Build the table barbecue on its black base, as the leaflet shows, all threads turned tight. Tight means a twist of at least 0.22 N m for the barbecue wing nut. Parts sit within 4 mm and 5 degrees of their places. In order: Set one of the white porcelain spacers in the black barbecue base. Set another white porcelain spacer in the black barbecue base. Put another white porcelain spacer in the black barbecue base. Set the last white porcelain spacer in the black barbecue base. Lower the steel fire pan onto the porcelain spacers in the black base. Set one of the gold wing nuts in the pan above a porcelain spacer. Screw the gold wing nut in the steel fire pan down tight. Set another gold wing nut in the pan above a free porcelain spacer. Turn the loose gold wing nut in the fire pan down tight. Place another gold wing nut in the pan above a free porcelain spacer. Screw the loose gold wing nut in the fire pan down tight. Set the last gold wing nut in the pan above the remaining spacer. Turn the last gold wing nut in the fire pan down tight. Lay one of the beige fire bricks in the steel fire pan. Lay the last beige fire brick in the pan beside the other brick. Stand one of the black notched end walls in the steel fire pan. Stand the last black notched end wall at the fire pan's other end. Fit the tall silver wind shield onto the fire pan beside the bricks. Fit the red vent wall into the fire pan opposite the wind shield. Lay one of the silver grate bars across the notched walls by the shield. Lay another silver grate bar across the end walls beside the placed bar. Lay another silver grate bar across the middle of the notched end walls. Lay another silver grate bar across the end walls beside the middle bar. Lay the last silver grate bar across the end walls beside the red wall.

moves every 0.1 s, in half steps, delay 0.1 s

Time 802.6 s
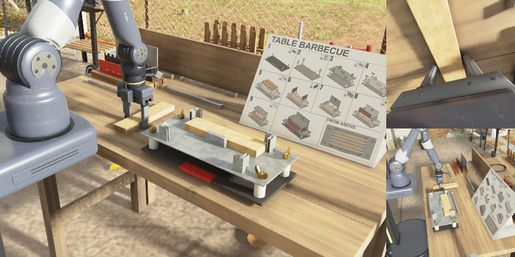C527 R456650544499600500579500439058e443509526

R500498500500500500460
R500498500500500500490
R500498500500500500490
R500498500500500500490
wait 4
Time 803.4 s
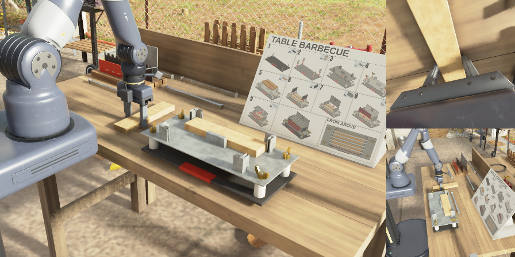C527 R456650544499600500579500439054e443509526

R500476498
R501452496
R505436493500504498500
R511432486500510498500
R522434472502520500500
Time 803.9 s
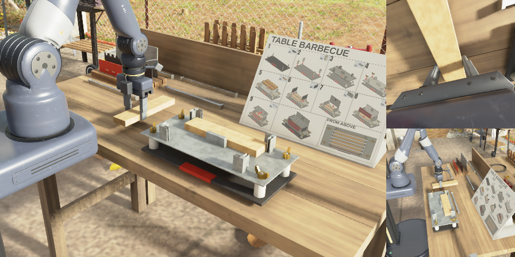C527 R456641543499600499579500438054e438503520

R531440457502532500500
R539444445500542498500
R548446434500548498500
R553452427500554498500
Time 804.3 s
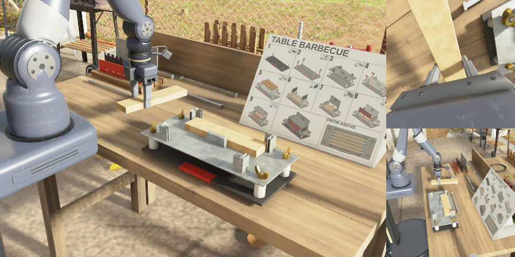C527 R463628535499600499562500422054e434495506

R556458423500556498500
R558464424500556498500
R558468424500556498500
R558472424500558498500
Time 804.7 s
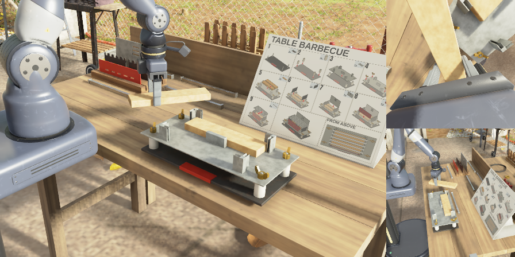C527 R475619519498600500525501403054e432492494

R558476424498558498500
R555482425498556498500
R556486423498556498500
R557492426498554498500
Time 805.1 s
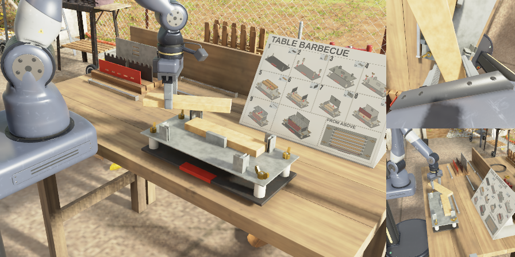C527 R487614502498600501480500402054e435491487

R557498428498554498500
R547508438500546498500
R536516452500534498500
R522522472498520500500
